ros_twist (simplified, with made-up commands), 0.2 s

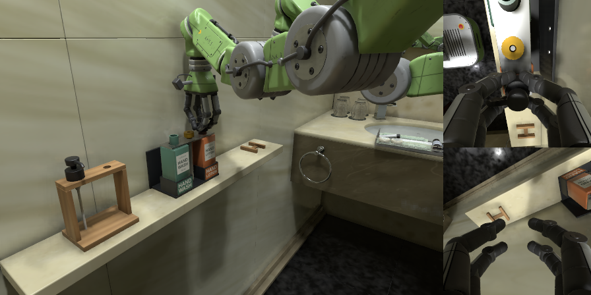R 513 -248 234, 32 -4 -95, 40 91 10, 29, tips 18 -23 147, 18 23 147, -18 22 147, -18 -22 146. L 600 -62 160, 0 0 -100, 99 -12 0, 3, tips 19 10 146, 18 -10 146, -18 -10 146, -18 11 146. Base. Camera 67 532 386, 58 -74 -35, -79 -61 -1

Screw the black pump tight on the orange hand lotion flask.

right_twist: {linear: {x: 0.000, y: 0.000, z: 0.000}, angular: {x: 0.00, y: 0.00, z: 0.00}}
right_gripper: {position: 0.029}
right_thumb: {thumb_x: 0.000, thumb_y: 0.000, thumb_z: 0.000}
right_index: {index_x: 0.000, index_y: 0.000, index_z: 0.000}
right_middle: {middle_x: 0.000, middle_y: 0.000, middle_z: 0.000}
right_ring: {ring_x: 0.000, ring_y: 0.000, ring_z: 0.000}
left_twist: {linear: {x: -0.002, y: -0.002, z: 0.000}, angular: {x: 0.02, y: 0.01, z: 0.11}}
left_gripper: {position: 0.000}
left_thumb: {thumb_x: 0.005, thumb_y: 0.057, thumb_z: 0.028}
left_index: {index_x: -0.003, index_y: -0.081, index_z: 0.040}
left_middle: {middle_x: -0.002, middle_y: -0.078, middle_z: 0.040}
left_ring: {ring_x: -0.002, ring_y: 0.079, ring_z: 0.038}
cmd_vel: {linear: {x: 0.000, y: 0.000}, angular: {z: 0.00}}
